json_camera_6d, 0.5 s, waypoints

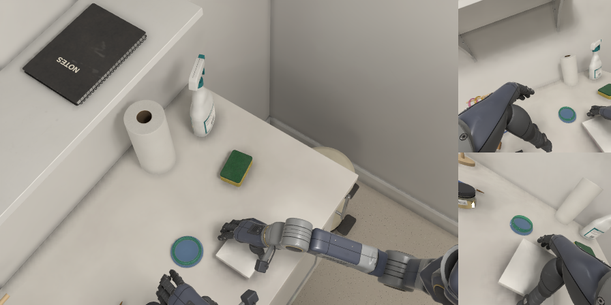R 38 265 1559, -10 58 81, -81 -52 28, 96, tips 15 -23 117, 21 119 118, 4 116 120, -13 116 116, -28 110 98. L -81 305 1287, -1 3 100, 82 57 -1, 96, tips 15 12 123, 21 -106 124, 4 -106 125, -13 -107 122, -28 -104 102. Camera 1523, -5 -49 -87
{"right": {"position": [0.038, 0.265, 1.559], "rotation": [-0.579, 0.625, -0.523, -0.809, -0.519, 0.275], "gripper": 0.096, "thumb": [0.015, -0.023, 0.117], "index": [0.021, 0.119, 0.118], "middle": [0.004, 0.116, 0.120], "ring": [-0.013, 0.116, 0.116], "little": [-0.028, 0.110, 0.098]}, "left": {"position": [-0.081, 0.305, 1.287], "rotation": [0.572, -0.820, 0.026, 0.820, 0.572, -0.008], "gripper": 0.096, "thumb": [0.015, 0.012, 0.123], "index": [0.021, -0.106, 0.124], "middle": [0.004, -0.106, 0.125], "ring": [-0.013, -0.107, 0.122], "little": [-0.028, -0.104, 0.102]}}

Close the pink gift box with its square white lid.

{"right": {"position": [0.041, 0.245, 1.525], "rotation": [-0.578, 0.626, -0.523, -0.809, -0.523, 0.267], "gripper": 0.096, "thumb": [0.016, -0.023, 0.117], "index": [0.022, 0.116, 0.118], "middle": [0.004, 0.116, 0.120], "ring": [-0.013, 0.117, 0.116], "little": [-0.028, 0.112, 0.097]}, "left": {"position": [-0.080, 0.304, 1.287], "rotation": [0.573, -0.819, 0.026, 0.820, 0.573, -0.007], "gripper": 0.096, "thumb": [0.015, 0.012, 0.123], "index": [0.021, -0.106, 0.124], "middle": [0.004, -0.106, 0.125], "ring": [-0.013, -0.107, 0.122], "little": [-0.028, -0.104, 0.102]}}
